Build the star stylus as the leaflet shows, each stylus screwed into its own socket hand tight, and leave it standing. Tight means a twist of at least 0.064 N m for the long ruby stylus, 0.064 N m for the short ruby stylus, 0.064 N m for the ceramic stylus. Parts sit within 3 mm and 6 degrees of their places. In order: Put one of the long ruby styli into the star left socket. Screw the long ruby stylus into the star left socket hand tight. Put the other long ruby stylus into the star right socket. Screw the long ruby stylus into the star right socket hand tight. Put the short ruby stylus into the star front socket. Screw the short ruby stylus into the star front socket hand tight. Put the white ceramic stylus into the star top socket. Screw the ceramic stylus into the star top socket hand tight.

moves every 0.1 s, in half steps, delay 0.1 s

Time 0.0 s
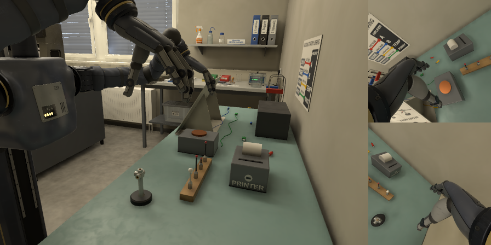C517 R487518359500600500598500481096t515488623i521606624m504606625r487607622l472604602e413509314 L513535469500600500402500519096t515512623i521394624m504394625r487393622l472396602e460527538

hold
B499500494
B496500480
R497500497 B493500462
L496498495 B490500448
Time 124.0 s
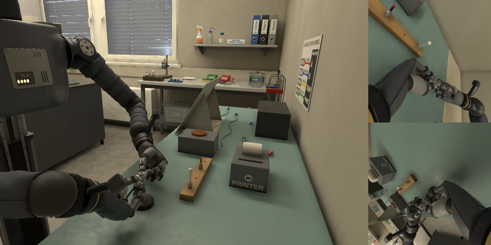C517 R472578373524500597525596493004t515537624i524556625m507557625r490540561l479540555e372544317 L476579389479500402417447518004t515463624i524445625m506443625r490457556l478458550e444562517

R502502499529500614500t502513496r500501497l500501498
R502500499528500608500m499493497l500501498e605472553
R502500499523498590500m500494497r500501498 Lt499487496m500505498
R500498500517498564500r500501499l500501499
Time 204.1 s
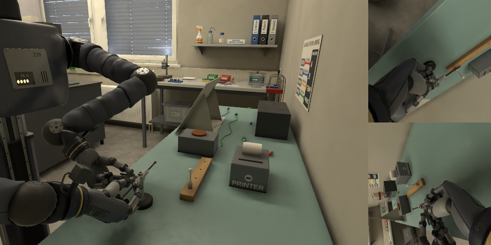C517 R471578374530500595568571479004t514536624i524554625m506557624r490543556l478542551e366536312 L465578384595500470500400499006t515464624i525442626m507445625r490459558l479460553e467525447

L502500503393498534500
L501500502389500535500m500500499
Rm500497499 L500500500387500536500t500499500m500500499e501562612
L500502500387500536500
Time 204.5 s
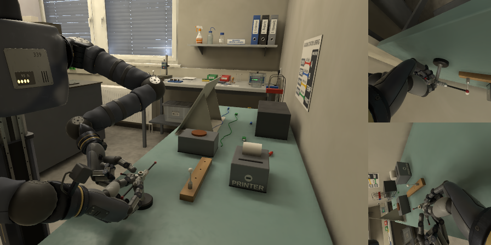C517 R471578374530500595568571479004t514536624i524554625m506557624r490543556l478542551e366536312 L466578384596501472521432570010t515467624i525440626m507443625r490459559l478461554e472534468

L500502500386502534500e467574585
L498502501390502532500t500497500i499507499m500503501r500501507l501500506
L497504499407502527500t500496500i499508499e459560530
L497504499431502520500t500501500i499508499m500504500l500500505
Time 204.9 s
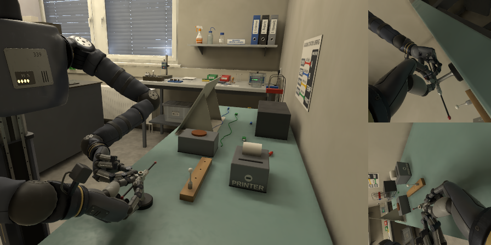C517 R471578374530500595568571479004t514536624i524554625m506557624r490543556l478542551e366536312 L466578385596502472528511595007t515465624i524443626m507444625r490460562l479461557e465549486

Lt501497499i499503499m500501499
L500502500503502498500t502490497i499503498m499503498r500499499l500500499
L501500502549500484500t503485495i498504497m499504497r500500497l501500497e524470498
L500500500587500472500t502489497i499504498m499503498
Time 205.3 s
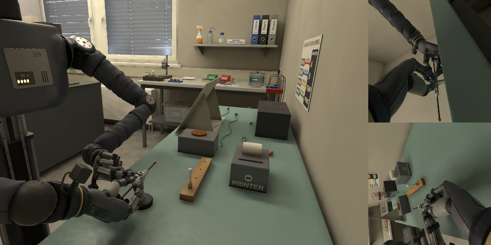C517 R471578374530500595568571479004t514536624i524554625m506557624r490543556l478542551e366536312 L466579384596501471528525593005t514465624i524445626m506445625r490460565l479461559e462554487

L499500498605502466500i498506498m500504498r500500497l501500497e542434460
L499498498608502465500t500490497i498508497r500500497
L499500498613502464500t500488496i498509497m500505498l500500498e526426407
L499500498613500464500t500487496i498510497r500500497l500500498
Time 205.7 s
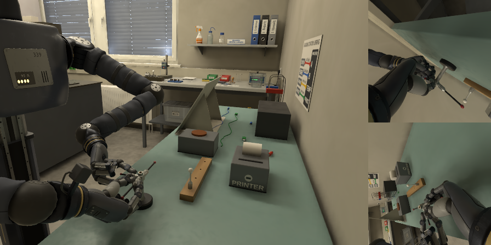C517 R471578374530500595568571479004t514536624i524554625m506557624r490543556l478542551e366536312 L466578384596500470525446580004t516464624i524444626m506446624r491460561l479461555e470541479

L499500498613500464500l500500498
L499500498609500466500i498509497r500499497l500499498e478450384
L499498498592498472500l500499498
L499498498569498480500
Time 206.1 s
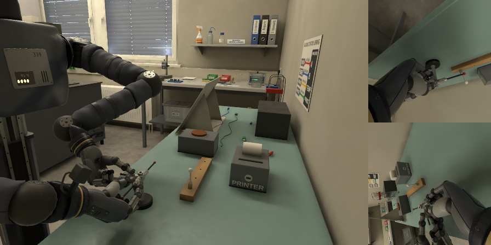C517 R471578374530500595568571479004t514536624i524554625m506557624r490543556l478542551e366536312 L465578384595500469504401512003t516463624i524444626m506446625r491460558l479460553e470528455

L500498500537498488500t499487495r499499499l500499499
L500500500511498496500
hold
Lr500499499l500499499
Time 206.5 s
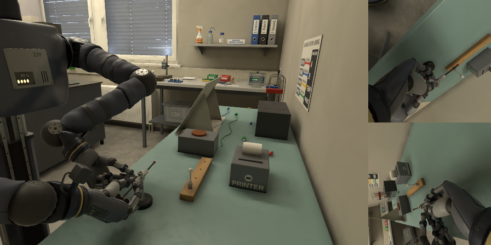C517 R471578374530500595568571479004t514536624i524554625m506557624r490543556l478542551e366536312 L465578384595501470497401488003t515463624i524444626m506446625r490459557l478459552e466525446

hold
L498500501497500499500t500494498i499505498m500503498
L497500502490498499500t500499500i500500501m500501500r500501501l500501501
L497502504465498508500t500501500i500498500m500499500
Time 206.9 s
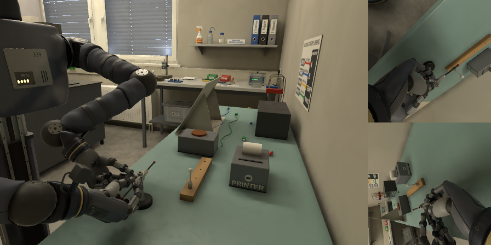C517 R471578374530500595568571479004t514536624i524554625m506557624r490543556l478542551e366536312 L465578384596500470497401490004t515463624i524444626m506445625r490458556l478458551e466525446

L499502503428500519500t500503500i500498500m500497500
L499500503402500530500i500498499
L500500504391502534500
L501502502389502535500t500499500e509552610
